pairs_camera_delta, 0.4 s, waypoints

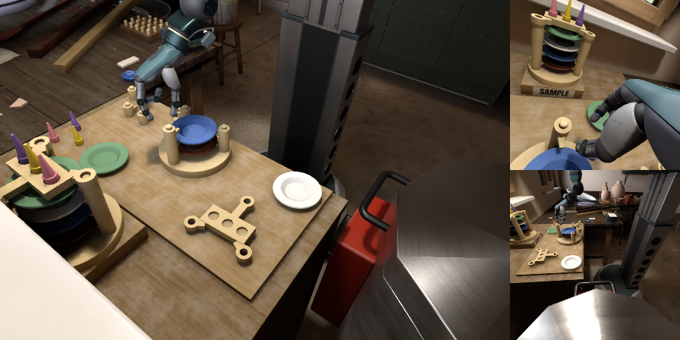R -201 -123 726, 6 89 46, -93 21 -29, 20, tips 15 22 124, 15 71 126, 6 43 73. Camera 1294, 5 -72 -70

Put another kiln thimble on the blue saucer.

position x=-81 y=-73 z=+118 rotation rx=-5.0 ry=+17.2 rz=+16.0 grip=-1 thumb thumb_x=+0 thumb_y=+0 thumb_z=+0 index index_x=+0 index_y=+0 index_z=+0 middle middle_x=+0 middle_y=+0 middle_z=+0
